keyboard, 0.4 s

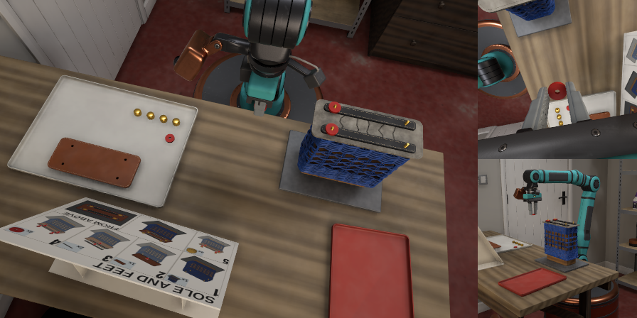R 70 544 366, 1 100 0, -23 0 -97, 26. Base. Camera 826, 4 91 40, 100 -5 0

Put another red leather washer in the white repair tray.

> a90 f29 w23 x26
